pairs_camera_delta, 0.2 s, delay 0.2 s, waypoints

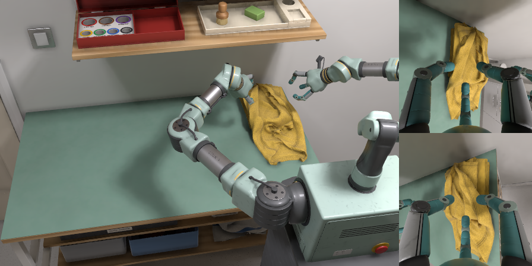R 395 -182 1658, -52 19 83, 66 71 25, 49, tips 0 -33 147, 28 16 146, -28 17 147. L 187 -161 1626, 36 14 92, 49 -87 -6, 49, tips 0 33 147, 28 -16 146, -29 -17 147. Base. Camera 1993, 1 -71 -70

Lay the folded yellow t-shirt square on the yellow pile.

R: position x=+5 y=+37 z=-20 rotation rx=+1.4 ry=-0.1 rz=+0.5 grip=+1 thumb thumb_x=+0 thumb_y=+0 thumb_z=+0 index index_x=+0 index_y=+0 index_z=+0 middle middle_x=+0 middle_y=+0 middle_z=+0 | L: position x=+17 y=+37 z=-18 rotation rx=-1.9 ry=+0.7 rz=+2.3 grip=+1 thumb thumb_x=+0 thumb_y=+0 thumb_z=+0 index index_x=+0 index_y=+0 index_z=+0 middle middle_x=+0 middle_y=+0 middle_z=+0 | base forward=+0 left=+0 turn_left=+0.0
